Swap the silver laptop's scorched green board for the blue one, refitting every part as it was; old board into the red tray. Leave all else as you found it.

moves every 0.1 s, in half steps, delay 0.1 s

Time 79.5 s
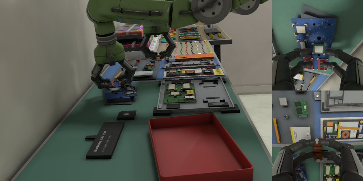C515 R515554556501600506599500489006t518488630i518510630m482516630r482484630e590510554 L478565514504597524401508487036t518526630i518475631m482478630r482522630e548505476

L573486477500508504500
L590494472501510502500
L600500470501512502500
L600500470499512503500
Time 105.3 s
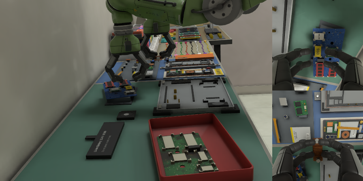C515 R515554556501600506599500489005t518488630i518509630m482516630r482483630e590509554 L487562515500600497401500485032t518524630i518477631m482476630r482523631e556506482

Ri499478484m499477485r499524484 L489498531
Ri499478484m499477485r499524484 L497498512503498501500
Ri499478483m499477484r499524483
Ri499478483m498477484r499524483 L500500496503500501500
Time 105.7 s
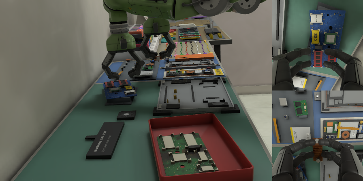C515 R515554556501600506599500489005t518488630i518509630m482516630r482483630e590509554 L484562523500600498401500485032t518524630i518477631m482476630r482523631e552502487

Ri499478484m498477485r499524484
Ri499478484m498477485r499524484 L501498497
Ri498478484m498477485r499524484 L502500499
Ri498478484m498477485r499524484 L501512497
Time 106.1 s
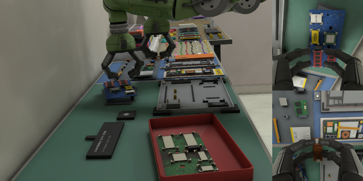C515 R515554556501600506599500489005t518488630i518509630m482516630r482483630e590509554 L484562523500600499401500484032t518524630i518477631m482476630r482523631e552502487

Ri498478484m498477485r498524484 L501524497
Ri498478483m498477484r498524483 L501528497
Ri498478483m498477484r498524483 L502522499
Ri498478484m498477485r498524484 L502510499
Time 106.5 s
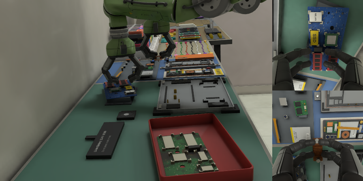C515 R515554556501600506599500489005t518488630i518509630m482516630r482483630e590509554 L484567523500600499401500485032t518524630i518477631m482476630r482523631e552503487

Ri498478484m498477485r498524484
Ri498478484m498477485r498524484
Ri498478484m498477485r498524484
Ri498478483m498477484r498524483
Ri498478483m498477484r498524483
Ri498478484m498477485r498524484 Lt500494500i500505500m500505500r500495500
Ri498478484m498477485r498524484
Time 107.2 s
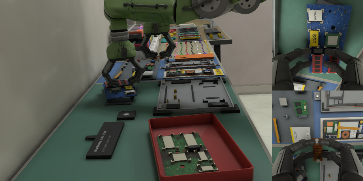C515 R515554556501600506599500489005t518488630i518509630m482516630r482483630e590509554 L484568523500600499401500485032t518524630i518477631m482476630r482523631e552503487

Ri498478484m498477485r498524484 Li500505500m500505500r500495500
Ri498478484m498477485r498524484 Lt500498500i500505500m500505500r500495500
Ri498478483m498477484r498524483 Lt500498500i500505500m500505500r500495500
Ri498478483m498477484r498524483 Lt500498500i500505500m500500499r500500499
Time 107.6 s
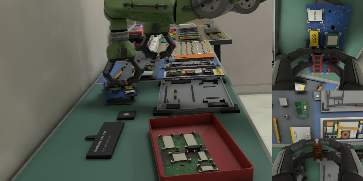C515 R515554556501600506599500489005t518488630i518509630m482516630r482483630e590509554 L484568523500600499401500485020t518518630i518482631m482481631r482519631e552503487

Ri498478484m498477485r498524484 Lt500501500i500501500m500502499r500498499
Ri498478484m498477485r498524484 Lt500498498i500506497m500508496r500492496
Ri498478484m498477485r498524484 Li500505497m500507497
Ri498478483m498477484r498524483 Li500505497
Ri498478483m498477484r498524483 Lt500497499i500506497m500508496r500491496
Ri498478484m498477485r498524484 Lm500509496r500490495
Ri498478484m498477485r498524484 Lt500496499i500507497m500510496r500489495
Ri498478484m498477485r498524484 Lt500496498i500508496m500511495r500488494
Ri498478483m498477484r498524483 L502498499t500495498i500509496m500512495r500487494
Ri498478483m498477484r498524483 Li500510495m500513494r500486493
Ri498478484m498477485r498524484 L502496499
Ri498478484m498477485r498524484 Lt500493497i500511494m500514493r500484492
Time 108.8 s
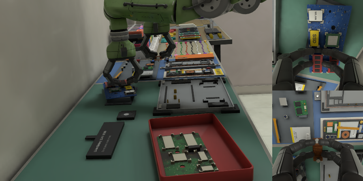C515 R515554556501600506599500489005t518488630i518509630m482516630r482483630e590509554 L484568523500600499401500485017t518518630i518485630m482481631r482519631e552503487

Ri498478484m498477485r498524484 L501496497i500512493m500515492r500484491
Ri498478483m498477484r498524483
Ri498478483m498477484r498524483 Lt500492496i500514492m500517491r500482490
Ri498478484m498477485r498524484
Ri498478484m498477485r498524484
Ri498478484m498477485r498524484
Ri498478483m498477484r498524483
Ri498478483m498477484r498524483 L504496498
Ri498478483m498477484r498524484
Ri498478483m498477484r498524484
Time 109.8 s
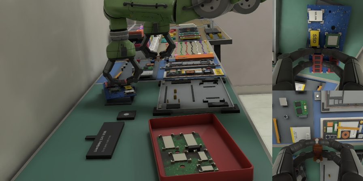C515 R515554556501600506599500489005t518488630i518509630m482516630r482483630e590509554 L484568523500600499401500485017t518518630i518485630m482481631r482519631e552503486

Ri498478484m498477485r498524484
Ri498478484m498477485r498524484
Ri498478483m498477485r498524484
Ri498478483m498477484r498524484 L502496499
Ri498478483m498477484r498524484 L502494499
Rt501514489i498478483m498477485r498524484 L504488498
Ri498478483m498477485r498524484 L506480498
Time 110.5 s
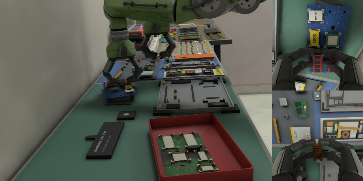C515 R515554556501600506599500489005t518488630i518509630m482516630r482483630e590509554 L484567523500600499401500485017t518518630i518485630m482481631r482519631e552503486

Rt500514490i498478483m498477485r498524484 L511468495500504500500
Ri498478484m498477485r498524484 L522462490500508500500
Ri498478484m498477485r498524484 L547468482500510500500
Ri498478483m498477484r498524484 L573482473500510500500
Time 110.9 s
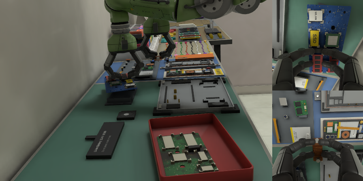C515 R515554556501600506599500489005t520488630i518509630m482516630r482483630e590509554 L486562522500600499401500487017t518518630i518485630m482481631r482519631e554504485

Ri498478483m498477484r498524484 L589494468500512500500
Ri499478483m498477485r499524484 L596498465499512498500
Ri499478483m499477485r499524484 L598500464499512498500
Ri499478483m499477485r499524484 L598502464499512498500
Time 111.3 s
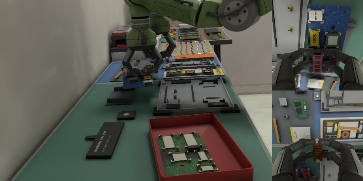C515 R515554556501600506599500489005t520488630i518509630m482516630r482483630e590509554 L503559516499600500400499496017t518518630i518485630m482481631r482519631e569513478

Ri499478483m499477484r499524484 L598502464499512498500
Ri499478483m499477485r499524484 L593502464499512498500
Ri499478483m499477485r499524484 L582510469499512498500
Ri499478483m499477485r499524484 L566518476497512499500
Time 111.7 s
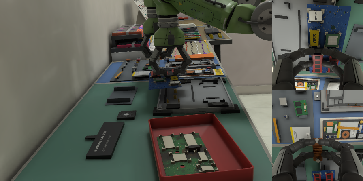C515 R515554556501600506599500489005t520488630i518509630m482516630r482483630e590509554 L524559508499600500400499504017t518518630i518485630m482481631r482519631e587518469

Ri499478483m499477485r499524484 L540522487497508499500
Ri499478483m499477485r499524484 L517522495499504498500
L506514498
hold
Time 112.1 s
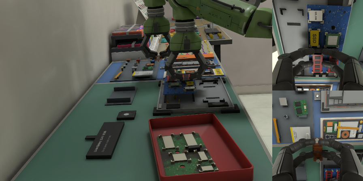C515 R515554556501600506599500489005t520488630i518509630m482516630r482483630e590509554 L533564505499600499401499511017t518518630i518485630m482481631r482519631e595521464

hold
hold
L503504501499500503500
L501510502500500504500
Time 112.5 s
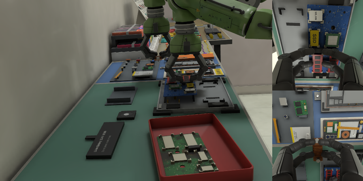C515 R515554556501600506599500489005t520488630i518509630m482516630r482483630e590509554 L533564505499600499401499511017t518518630i518485630m482481631r482519631e596521464

L500516500501500506500
L502520499
L502518499
L502514499
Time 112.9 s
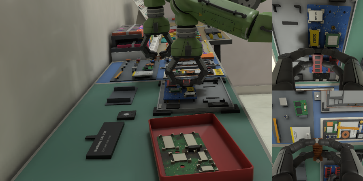C515 R515554556501600506599500489005t520488630i518509630m482516630r482483630e590509554 L533568505496600499401496511017t518518630i518485630m482481631r482519631e597523463

hold
L502502499
hold
hold
L502504499
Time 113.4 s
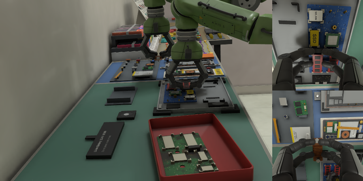C515 R515554556501600506599500489005t520488630i518509630m482516630r482483630e590509554 L533570505496600499401496511017t518518630i518485630m482481631r482519631e597524463

L504506498t500491495i500513493r500481489
L503510497
L503512497
L504510498
L504506498
hold
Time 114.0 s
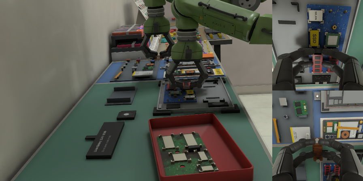C515 R515554556501600506599500489005t520488630i518509630m482516630r482483630e590509554 L533570505496600500401496511017t518518630i518485630m482481631r482519631e597524463

hold
hold
Lt500493497i500510496m500513494r500485493
L503504497t500498499i500504499m500505498r500495498
Lt500501500i500499500m500499500r500501500
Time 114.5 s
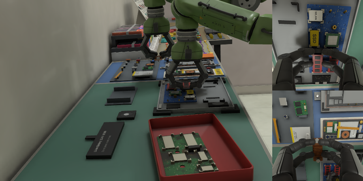C515 R515554556501600506599500489005t520488630i518509630m482516630r482483630e590509554 L533570505496600499401496511017t518518630i518485630m482481631r482519631e597524463

L503502497t500502500
L503492497t500502500i500497500m500497500r500502500
L502482495496500500500t500503500i500497500m500497500r500503500
L500474474491500499500t500505500i500493500m500495500r500505500
L499474448487500499500i500493501
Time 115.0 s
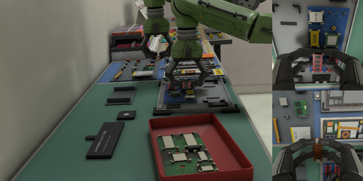C515 R515554556501600506599500489005t520488630i518509630m482516630r482483630e590509554 L533568504496600498401496511021t518520630i518483630m482479631r482521631e597523463

L497484423484500498500t500502501m500498500
L497496408482500499500
L495502408483500501500r500500499
L495502422485500500500
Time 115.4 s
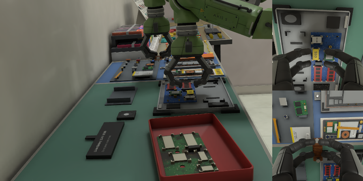C515 R515554556501600506599500489005t520488630i518509630m482516630r482483630e590509554 L532565489497599488401498511032t518524631i518476631m482476631r482525631e600520460

L498504449487500499500
L500508474491500499500
L501506491
L501502497498500501500
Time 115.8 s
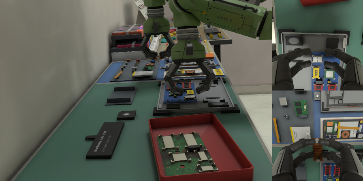C515 R515554556501600506599500489005t520488630i518509630m482516630r482483630e590509554 L531566477497598479401500511032t518524631i518476631m482476631r482524630e602520459

L502500499498500501500
hold
Lt500497500i500503500m500503500r500497500
Lt500495500i500505500m500505500r500495500
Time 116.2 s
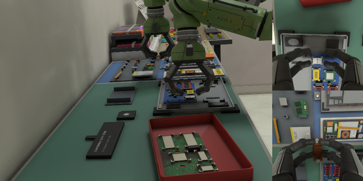C515 R515554556501600506599500489005t520488630i518509630m482516630r482483630e590509554 L531566477497598478401500511032t518524631i518476631m482476631r482524630e602520459

Li500505500m500505500
Lt500497500i500505500m500505500r500495500
Lt500498500i500505500m500505500r500495500
Lt500498500i500505500m500505500r500495500
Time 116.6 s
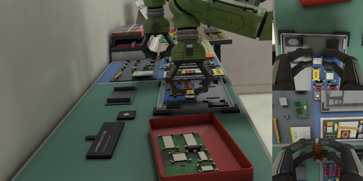C515 R515554556501600506599500489005t520488630i518509630m482516630r482483630e590509554 L531566477497598478401500511022t518519631i518481631m482481631r482519630e602520459

Lt500497500i500505500m500505500r500495500
Lt500496500i500505500m500505500r500495500
Lt500496500i500505500m500505500r500495500
Lt500496500i500505500m500505500r500495500
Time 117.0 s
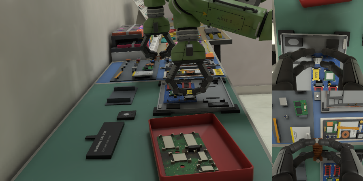C515 R515554556501600506599500489005t520488630i518509630m482516630r482483630e590509554 L531566477497598478401500511013t518516631i518487631m482487631r482513631e602520459

Lt500496500i500505500m500505500r500495500
Lt500496500i500505500m500505500r500495500
Lt500495500i500505500m500505500r500495500
Lt500495500i500503500
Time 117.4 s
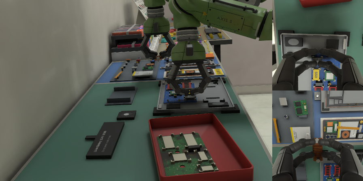C515 R515554556501600506599500489005t520488630i518509630m482516630r482483630e590509554 L531566477497598478401500511002t518510631i518493631m482493631r482508631e602520459

Lt500495499
L502504499t500498498i500505497m500506497r500495497
L504510500t500498498r500494497
L504510500t500498498
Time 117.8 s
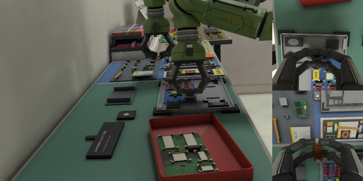C515 R515554556501600506599500489005t520488630i518509630m482516630r482483630e590509554 L531567477497598478401500511000t518507631i518494632m482494632r482506632e602520459

L503510501
L504514500t500498498i500504498m500504497r500495497
L506516498r500496498
L507520497
